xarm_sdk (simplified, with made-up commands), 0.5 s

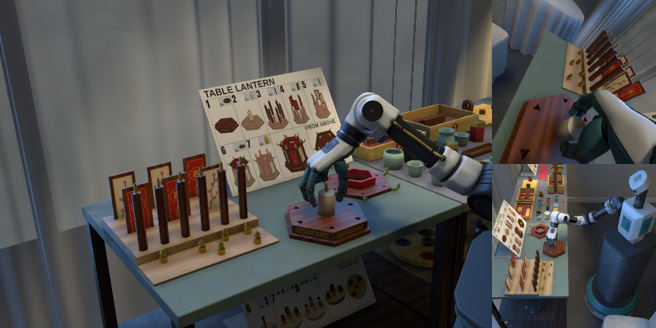R 508 -307 71, 1 0 -100, 76 66 1, 47, tips 16 16 124, 24 78 126, 6 77 125, -10 40 62, -21 39 57. Base. Camera 77 799 611, 47 -81 -36, -88 -48 -5
arm.set_servo_cartesian([507.7, -306.7, 70.7, 179.7, 0.5, 130.9])
arm.set_gripper_position(414)
arm.move_thumb(15.6, 15.8, 124.2)
arm.move_index(24.1, 77.8, 125.5)
arm.move_middle(6.2, 77.3, 125.1)
arm.move_ring(-10.0, 40.4, 61.6)
arm.move_little(-21.4, 39.0, 56.9)
base.move(0.0, 0.0, 0.0)

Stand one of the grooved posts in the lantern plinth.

arm.set_servo_cartesian([507.2, -307.2, 110.4, 179.6, 0.5, 130.9])
arm.set_gripper_position(413)
arm.move_thumb(15.6, 16.1, 124.2)
arm.move_index(24.1, 78.2, 125.1)
arm.move_middle(6.2, 77.5, 124.5)
arm.move_ring(-10.0, 39.9, 65.1)
arm.move_little(-20.6, 38.7, 59.0)
